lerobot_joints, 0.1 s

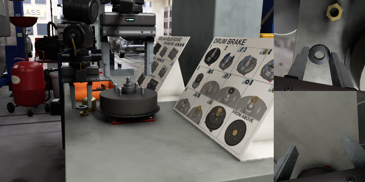R joints 114 42 -117 127 -71 7 83, 430 -284 197, 0 0 -100, -100 1 0, 80. L joints 91 -9 -114 111 -67 -8 117, 346 -18 59, 0 0 -100, 100 -2 0, 37. Torso joints 782. Camera 290 -846 274, 27 94 -21, 96 -27 0
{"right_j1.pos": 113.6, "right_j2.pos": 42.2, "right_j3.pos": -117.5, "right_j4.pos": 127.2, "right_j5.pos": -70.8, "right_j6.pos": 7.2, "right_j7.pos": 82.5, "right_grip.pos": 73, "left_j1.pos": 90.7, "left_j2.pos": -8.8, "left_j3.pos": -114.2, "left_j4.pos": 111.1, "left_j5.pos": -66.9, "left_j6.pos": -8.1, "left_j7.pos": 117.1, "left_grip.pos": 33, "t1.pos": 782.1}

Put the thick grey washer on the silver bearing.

{"right_j1.pos": 114.0, "right_j2.pos": 42.1, "right_j3.pos": -117.3, "right_j4.pos": 127.2, "right_j5.pos": -71.0, "right_j6.pos": 7.8, "right_j7.pos": 82.6, "right_grip.pos": 73, "left_j1.pos": 97.3, "left_j2.pos": -6.0, "left_j3.pos": -109.9, "left_j4.pos": 111.9, "left_j5.pos": -68.1, "left_j6.pos": -1.0, "left_j7.pos": 115.4, "left_grip.pos": 0, "t1.pos": 778.7}
